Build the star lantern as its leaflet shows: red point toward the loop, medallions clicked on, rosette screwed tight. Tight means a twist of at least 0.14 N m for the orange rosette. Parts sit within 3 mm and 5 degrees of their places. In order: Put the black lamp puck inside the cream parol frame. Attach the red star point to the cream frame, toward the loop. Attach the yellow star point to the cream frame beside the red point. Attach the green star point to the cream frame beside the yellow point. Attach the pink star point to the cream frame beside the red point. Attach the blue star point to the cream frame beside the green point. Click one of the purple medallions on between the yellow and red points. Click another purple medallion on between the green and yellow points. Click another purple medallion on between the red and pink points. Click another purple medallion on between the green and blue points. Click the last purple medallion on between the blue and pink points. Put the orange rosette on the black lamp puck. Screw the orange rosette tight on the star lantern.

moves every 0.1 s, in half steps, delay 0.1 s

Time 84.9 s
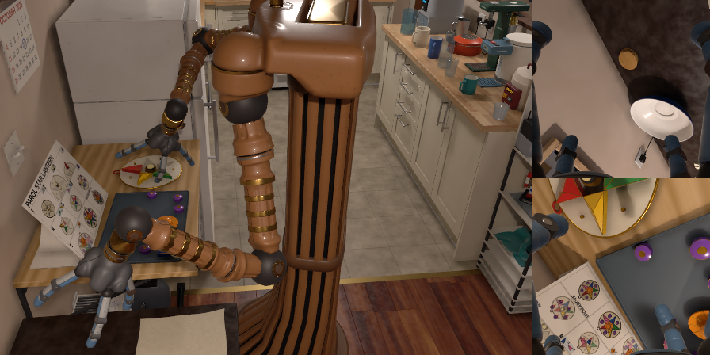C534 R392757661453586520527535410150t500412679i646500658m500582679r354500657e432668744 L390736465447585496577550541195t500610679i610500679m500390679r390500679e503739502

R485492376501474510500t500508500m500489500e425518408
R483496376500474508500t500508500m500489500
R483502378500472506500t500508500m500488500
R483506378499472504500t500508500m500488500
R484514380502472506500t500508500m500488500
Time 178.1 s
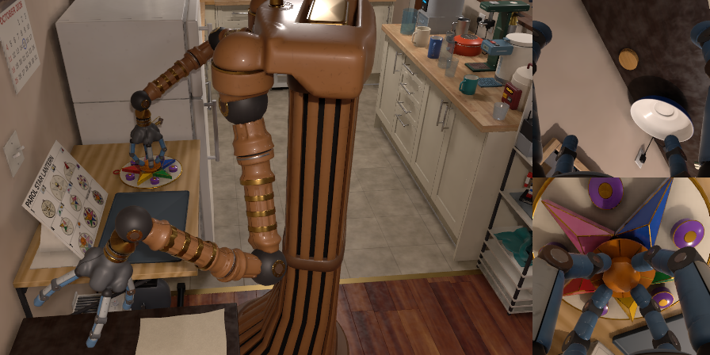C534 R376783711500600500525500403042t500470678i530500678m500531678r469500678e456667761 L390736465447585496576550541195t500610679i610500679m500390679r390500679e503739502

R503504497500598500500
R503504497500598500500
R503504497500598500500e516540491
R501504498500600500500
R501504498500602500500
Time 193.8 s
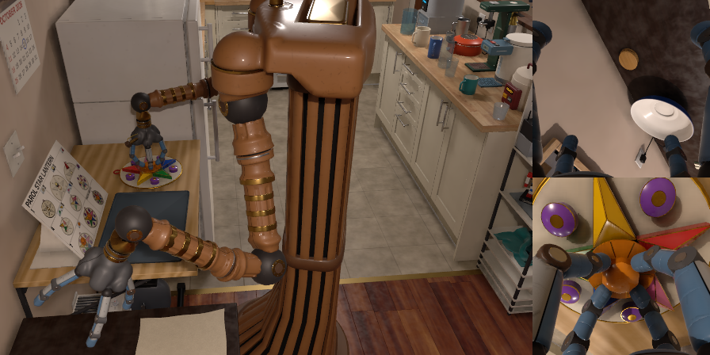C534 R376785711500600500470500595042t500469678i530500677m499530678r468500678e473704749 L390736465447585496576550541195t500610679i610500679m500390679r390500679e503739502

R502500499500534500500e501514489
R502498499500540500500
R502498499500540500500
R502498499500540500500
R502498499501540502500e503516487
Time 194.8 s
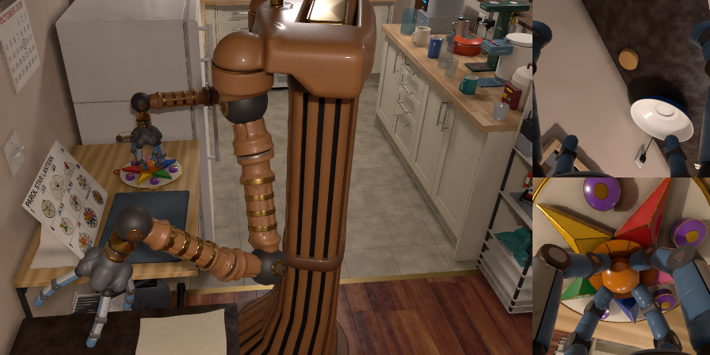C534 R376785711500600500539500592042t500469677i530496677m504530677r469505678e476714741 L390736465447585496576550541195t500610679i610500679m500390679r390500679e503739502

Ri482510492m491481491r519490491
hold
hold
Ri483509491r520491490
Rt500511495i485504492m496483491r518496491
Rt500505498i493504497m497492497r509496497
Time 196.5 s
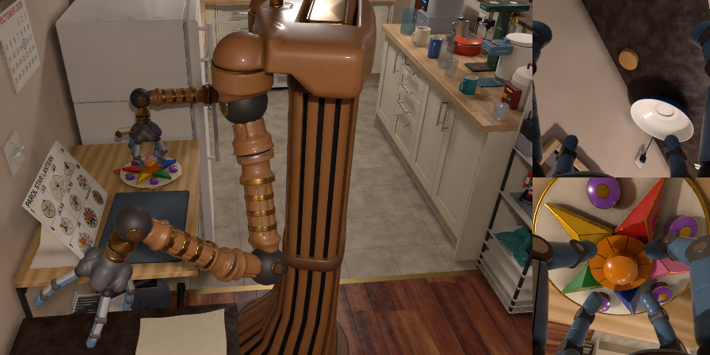C534 R376778711500600500535500594088t500445679i554499679m500553679r447500679e475712743 L390736465447585496577550541195t500610679i610500679m500390679r390500679e503739502

R501388479504474514500t500482500i519501500m500519500r480500500e494460533
R500390469508464521500t500482500i519500500m500519500r480500500e498462530
R499400459511458526500t500482500i519500500m500519500r481500500e502466529
R499414451514454529500t500484500i519500500m500519500r481500500e503470526
R499434452519454530500t500482500i519500500m500519500r482500499e506472523
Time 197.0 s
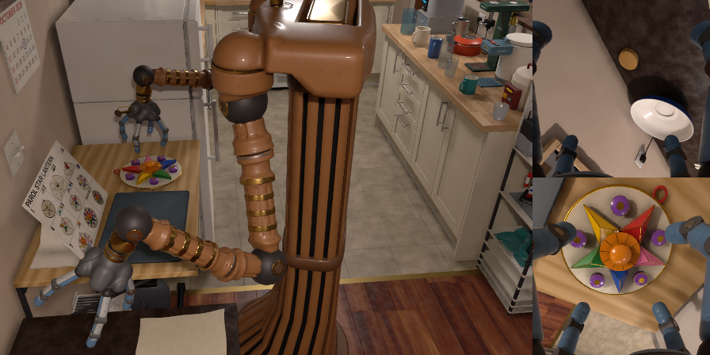C534 R374748703481598505505496600151t500414679i585500679m500585679r415500680e475701752 L390736465447585496576550541195t500610679i610500679m500390679r390500679e503739502

R499452459521454530500t500483500i519500499m500519499r482500499e510474522
R500472471519460524500t500486500i516500499m500516499r484500499e511478518
R502486485514470515500i510500500
R502494493508484506500t500495500m500505500
Rt500496499
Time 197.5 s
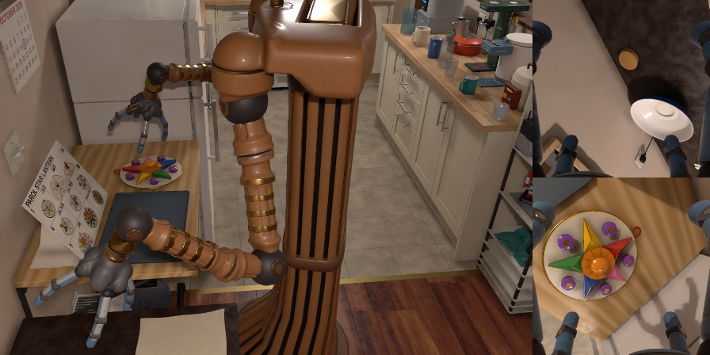C534 R373739695459591510474478594196t500393679i609500678m500608678r391500679e478696756 L390736465447585496576550541195t500610679i610500679m500390679r390500679e503739502

Rt500498499
Rt500499500
Rt500501500
hold
hold
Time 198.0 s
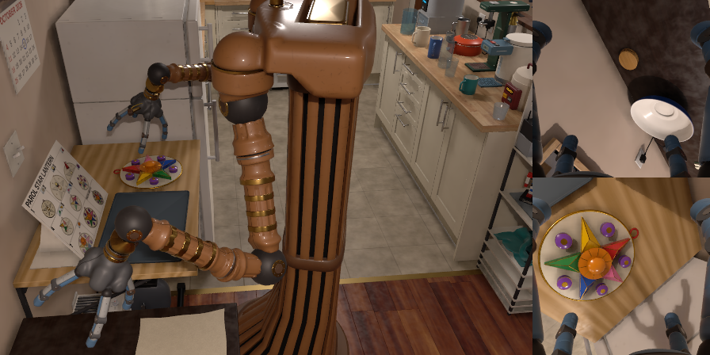C534 R373738695458590510472477593196t500390679i610500679m500610679r390500679e478696757 L390736465447585496577550541195t500610679i610500679m500390679r390500679e503739502

hold
hold
hold
hold
hold
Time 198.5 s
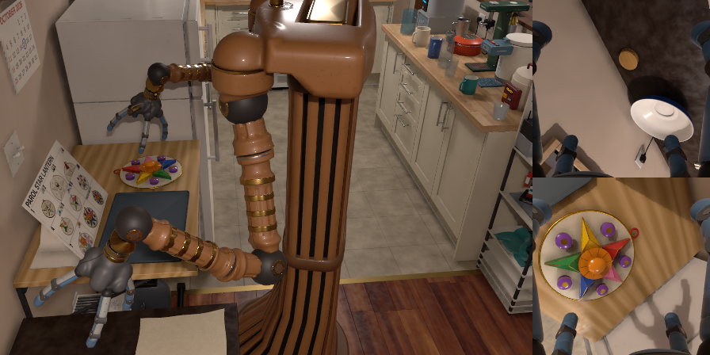C534 R373738695458590510472477593196t500391678i610500679m500610679r390500679e478696757 L390736465447585496576550541195t500610679i610500679m500390679r390500679e503739502

done
